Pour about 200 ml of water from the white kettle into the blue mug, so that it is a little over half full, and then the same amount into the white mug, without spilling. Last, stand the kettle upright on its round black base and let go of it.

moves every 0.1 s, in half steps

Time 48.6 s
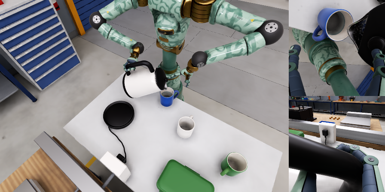C552 R466645400472505404404493528000t500504590i500507594e429608459 L529659389459591511413458524083t500550596i500450597e605594387

hold
hold
hold
hold
hold
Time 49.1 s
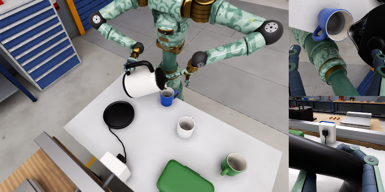C552 R466645400471505404404493528000t500504590i500507594e429608459 L529659389459591511413458524083t500550596i500450597e605594387

hold
hold
hold
hold
hold
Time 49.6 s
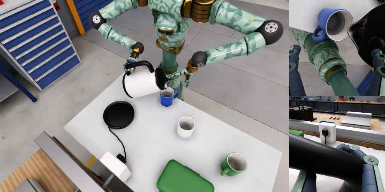C552 R466645400471505404404493528000t500504590i500507594e429608459 L529659389459591511413458524083t500550596i500450597e605594387

hold
hold
hold
hold
hold
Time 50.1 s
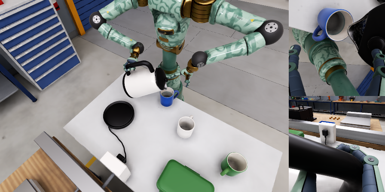C552 R466645400471505404404493528000t500504590i500507594e429608459 L529659389459591511413458524083t500550596i500450597e605594387

hold
hold
hold
hold
hold
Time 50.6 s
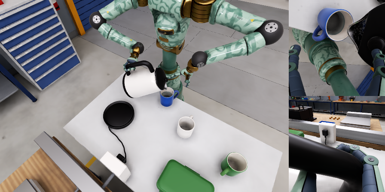C552 R466645400471505404404493528000t500504590i500507594e429608459 L529659389459591511413458524083t500550596i500450597e605594387

hold
hold
hold
R501494497 L503496497
R503494491500500494500 L508494491
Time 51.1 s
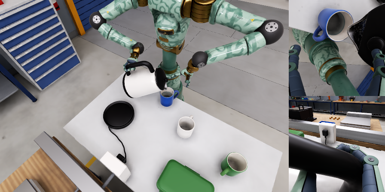C552 R466645399471505404404493528000t500504590i500507594e429608459 L530659389459591511413458524083t500550596i500450597e605594388

R505494484 L514494483
R508494479500500492500 L518494476
R510494472499500490500 L522492468
R512494465 L525490461500500500500
R515494460500500492500 L527488454
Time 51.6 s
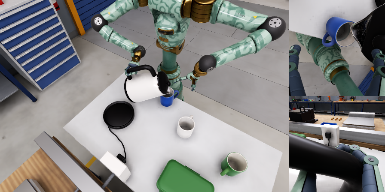C552 R469645390472505404404497528000t500504590i500507594e432609454 L536657379459591511413458524083t500550596i500450597e609594392

R515494455499500490500 L528488449
R516494451499500490500 L530490447
R520494450500500492500 L529494445
R520492450500500492500 L527496446
R520492450 L524496449
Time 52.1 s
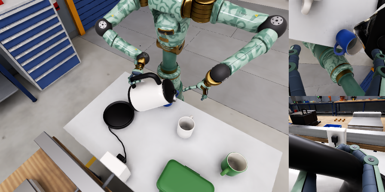C552 R474644376472505404404501528000t500504590i500507594e438610445 L543655363459591511413458524083t500550596i500450597e610593393

R522494449 L522498449
R522494449 L520500450
R522494451503500495500 L517504453
R522494451503500497500 L515506453
R522494456501500497500 L514506458
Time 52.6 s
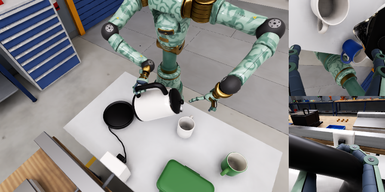C552 R480645361472506404404500528000t500504590i500507594e447611436 L548657349459591511413458524083t500550596i500450597e606593389

R521492460501500497500 L511506463
R519492467501500497500 L507506469
R514494472501500497500 L507504475
R512494479501500497500 L507502481
R510494484501500497500 L504502486
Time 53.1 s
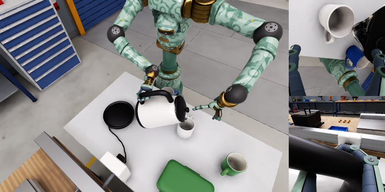C552 R485645352471505404404497528000t500504590i500507594e455612431 L551659341459591511413458524083t500550596i500450597e602593384

R505494490 L501502491
R505494494 L501500496
L500498500
hold
hold
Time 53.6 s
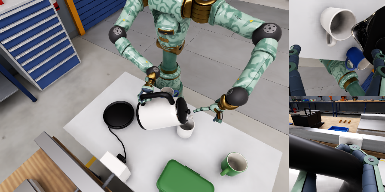C552 R485645350471505404404497529000t500504590i500507594e457612430 L551659339459591511413458524083t500550596i500450597e600594383

hold
hold
hold
hold
hold
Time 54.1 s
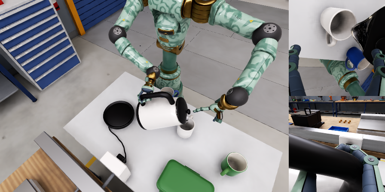C552 R485645350471505404404497529000t500504590i500507594e457612430 L551659339459591511413458524083t500550596i500450597e600594383

R500494506
hold
R499494504
hold
hold
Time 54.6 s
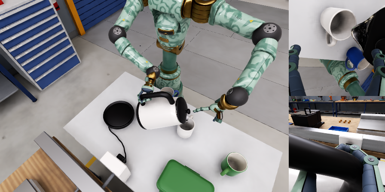C552 R485645350471505404404497529000t500504590i500507594e457612430 L551659339459591511413458524083t500550596i500450597e600594383

hold
hold
hold
hold
hold
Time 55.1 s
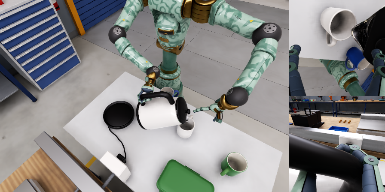C552 R485645350471505404404497529000t500504590i500507594e457612430 L551659339459591511413458524083t500550596i500450597e600594383

hold
hold
hold
hold
hold
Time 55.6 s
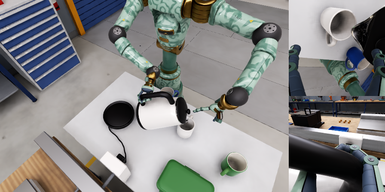C552 R485645350471505404404497529000t500504590i500507594e457612430 L551659339459591511413458524083t500550596i500450597e600594383

hold
hold
R501490504501500497500 L499496504
R501488504502500499500
R503488503503500501500 L499494504
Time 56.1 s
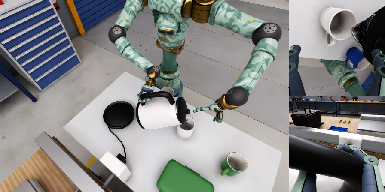C552 R485644350471505404404495529000t500504590i500507594e457612430 L551659339459591511413458524083t500550596i500450597e600594383

R505488503503500503500
R507488502504500505500 L499494504
R507486502504500505500
R505486503504500505500
R507486502504500505500
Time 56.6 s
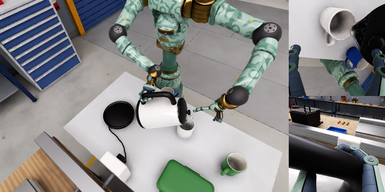C552 R487642349471505404405486528000t500504590i500507594e458610428 L551658339459591511413458524083t500550596i500450597e601593383

R509486501504500507500
R509484501505500509500
R509484501502500508500
R509486501502500508500
R511484501504500507500 L494496506
